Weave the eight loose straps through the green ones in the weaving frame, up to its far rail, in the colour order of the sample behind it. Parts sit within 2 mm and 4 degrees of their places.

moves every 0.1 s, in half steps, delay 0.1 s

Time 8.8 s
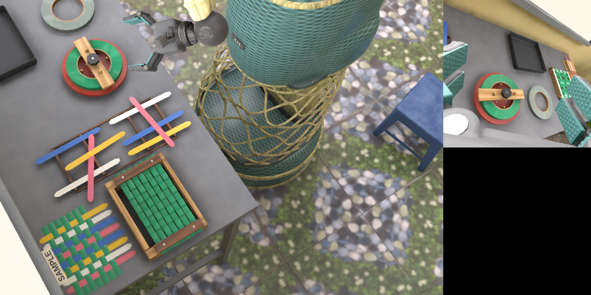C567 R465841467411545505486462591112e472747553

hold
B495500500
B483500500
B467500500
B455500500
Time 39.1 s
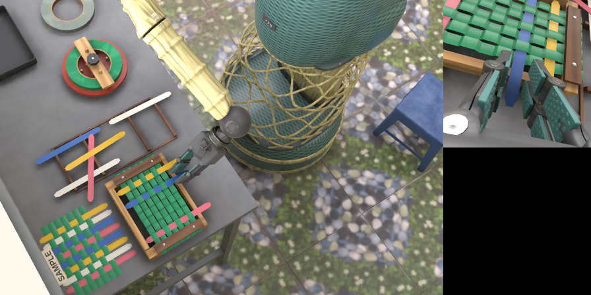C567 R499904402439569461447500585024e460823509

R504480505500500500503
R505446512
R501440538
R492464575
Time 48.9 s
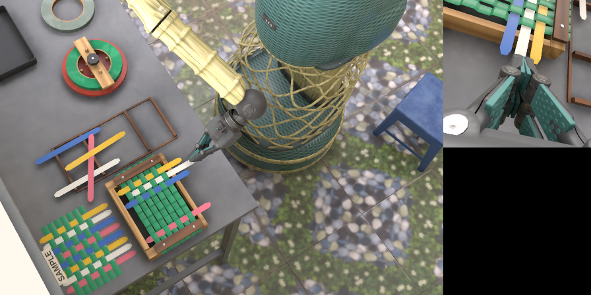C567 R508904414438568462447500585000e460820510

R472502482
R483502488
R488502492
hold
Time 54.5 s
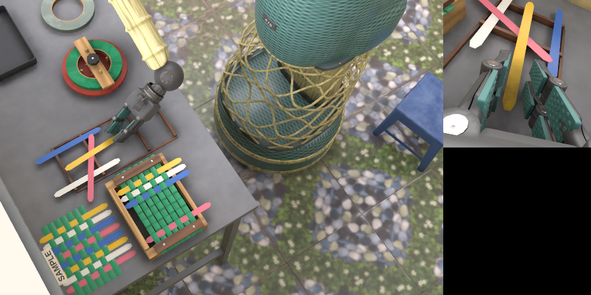C567 R451910435435552445435500576016e435826560

hold
R502502499
R502502499500500500500
hold
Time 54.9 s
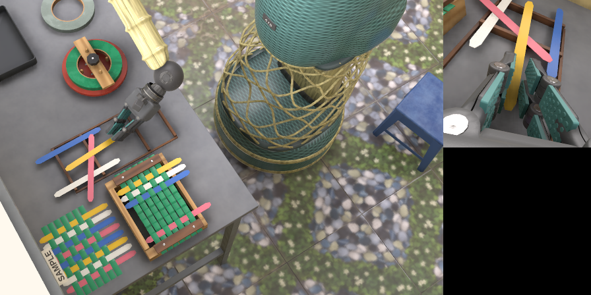C567 R451910435435552445436500576016e435826560

hold
R502474499
R506448498
R527434488500502500500
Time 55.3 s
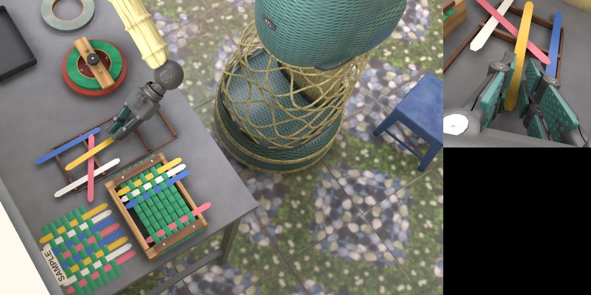C567 R452905435435552445435500576016e436823561

R550440476500504497500
R572458461
R585478455499504496500
R591486453497506497500
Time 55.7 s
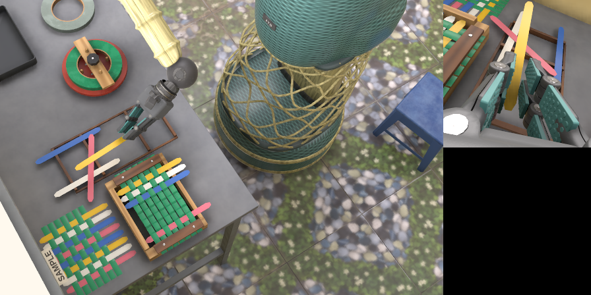C567 R466896428435553446437502578016e441817550

R592488454497504497500
R594488453499504496500
R592488454499504496500
R592488454499504496500
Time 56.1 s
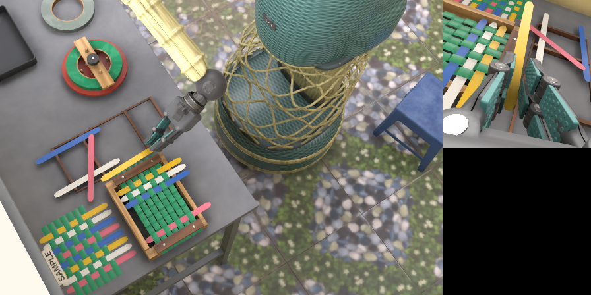C567 R485893418434555448440505580016e449816531

R594488453497504497500
R592488454497504497500
R594488453499504496500
R591488453499504496500
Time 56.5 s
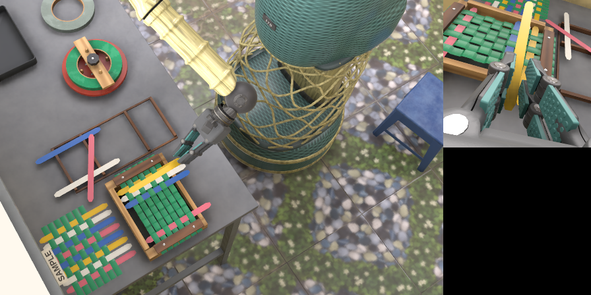C567 R508890407434557450444507582016e460816513

R589488454499504496500
R583488459497504497500
R570490465499504498500
R543494480
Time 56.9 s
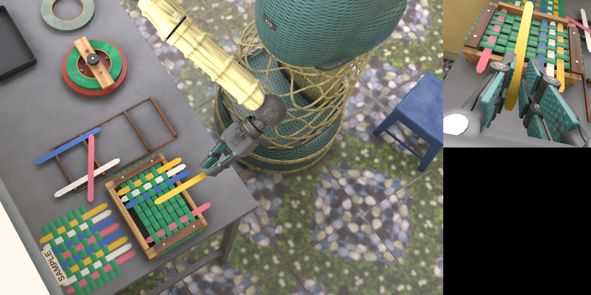C567 R523888399434557452446509584016e472817498

R515498493
hold
hold
R528516518502500493500
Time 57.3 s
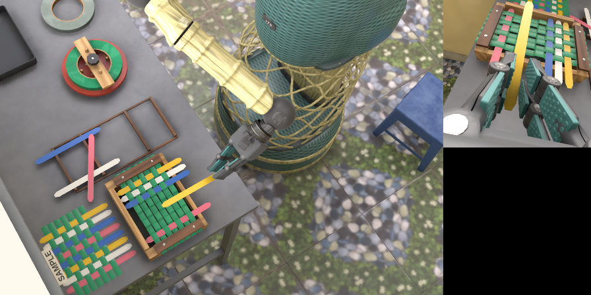C567 R525888398434558452446509584016e474817497

R556532536505500488500
R570542546508502485500
R568544544510502487500
R550546531508502491500
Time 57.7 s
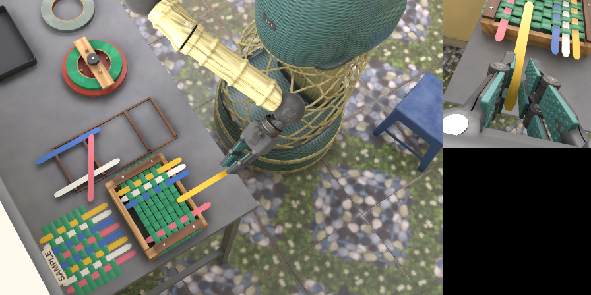C567 R538896407440566455448510585016e475823493

R527544517505502493500
R509532505
R500516500
R492504496
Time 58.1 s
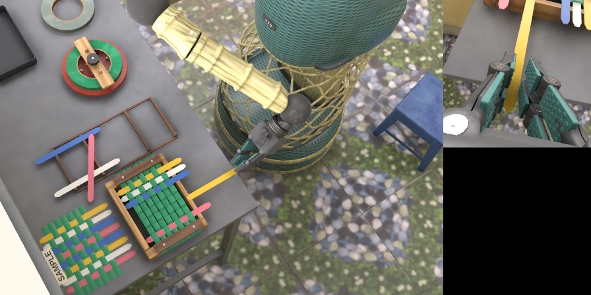C567 R541903409441569457449510585016e476827490

R485500492
R474500485
R465500477
R454500470
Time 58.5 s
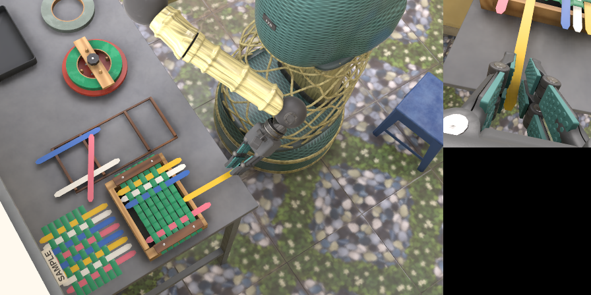C567 R536903405441569457449510586016e474827492

R446500467
R442500462
R442500462
R442500462
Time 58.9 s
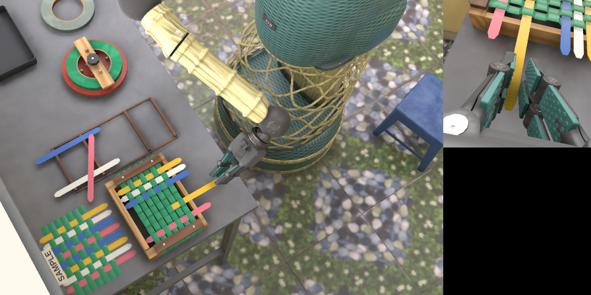C567 R524903398441569457449509586016e470828495

R441500463
R442500465
R445500465
R456500472
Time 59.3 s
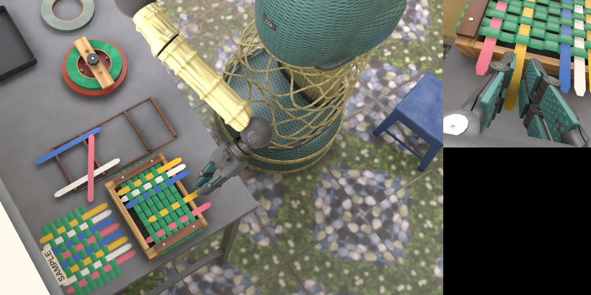C567 R511903389441569457449510586016e467829498

R468500480
R483498488
R492500494
R497500497
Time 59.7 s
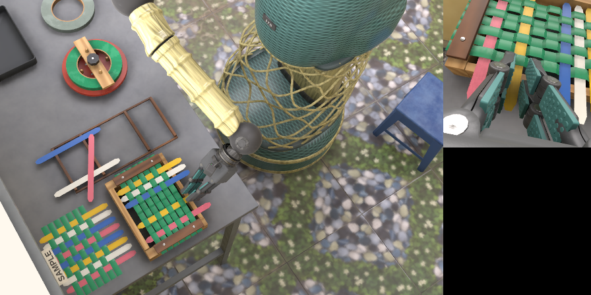C567 R507903387441569457449510585016e466830499

hold
hold
R497500500500500500510
R497500500500500500508
hold
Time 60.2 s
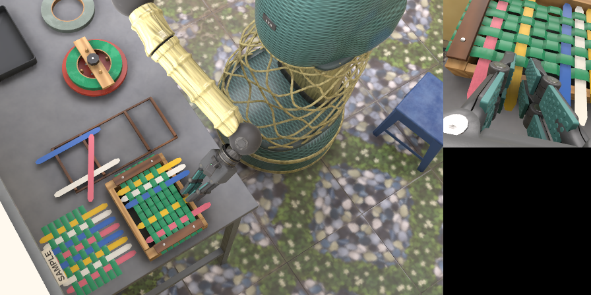C567 R507903387441569457449510585025e465830499

hold
R500480503500498500503
R495448509500494500500
R474442522500486503500
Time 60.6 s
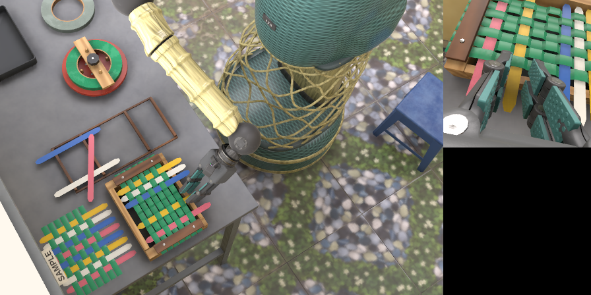C567 R506899388442569456447510584027e464827501

R442466533500474503500
R418494540500466503500
R410502542500464503500
R412502542500464503500
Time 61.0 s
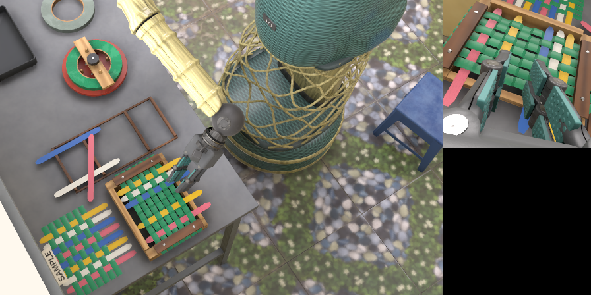C567 R491895395452567444430508571027e451824521

R414502541500464503500
R411504540500464503500
R411504540498464504500
R414502541498464504500
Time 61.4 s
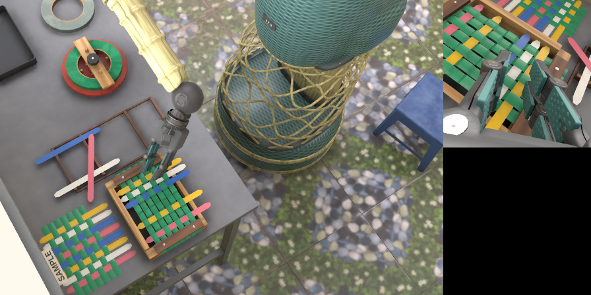C567 R475895403464566434415506552027e439826546

R414502541500464503500
R414502541500464503500
R411504540500464503500
R421504537500466503500
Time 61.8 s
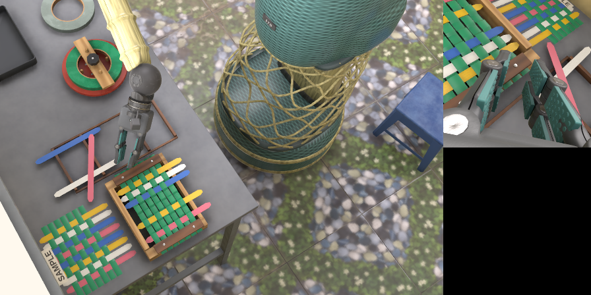C567 R453896413484565425403504524027e434826568

R435502531501472502500
R444502526501476502500e508462532
R445500525500476503500
R445500525500478503500
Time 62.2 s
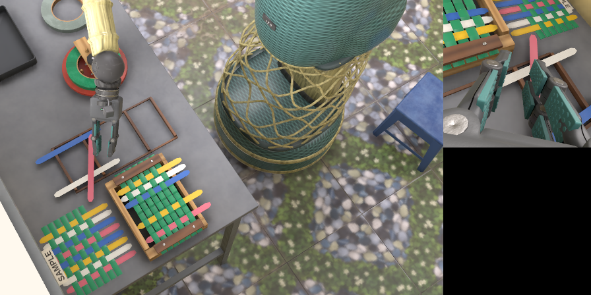C567 R440896419497564423400502505027e435820577

R450502524500480503500
R466502515501484502500
hold
hold
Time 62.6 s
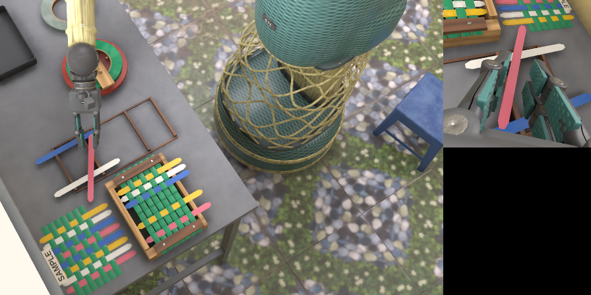C567 R432897423505565424400501494027e432829583

hold
R502524493498502501500
R501550486
R503554485
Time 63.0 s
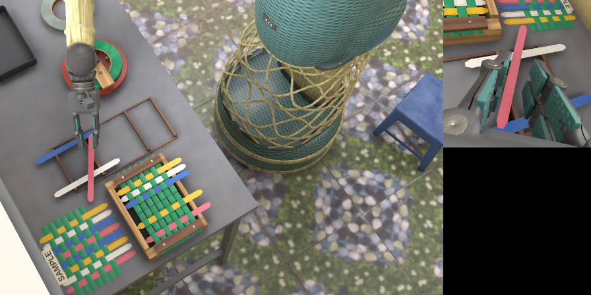C567 R433900422504564423400500495027e432830581

R501538489
R500520497
hold
hold
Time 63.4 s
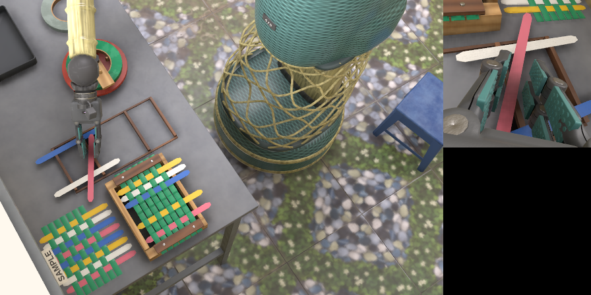C567 R432907420504564423400500495027e431832578

R503500500500500500486
R502500499
hold
hold
